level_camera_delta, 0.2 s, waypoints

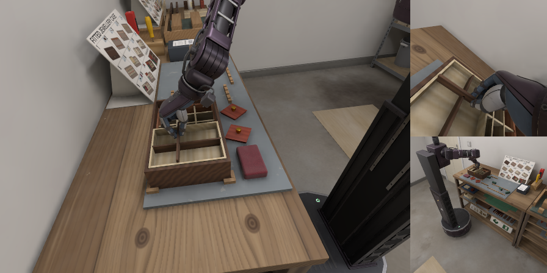R -97 354 405, 2 100 -1, -100 2 0, 2, tips 12 32 105, 21 45 106, 5 47 105, -8 35 51, -18 34 47. Base. Camera 1319, -5 68 73, 100 7 0

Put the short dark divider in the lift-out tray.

R499504500499500494498t500506498i499497499m500497499r500500500l500500500 B500500500
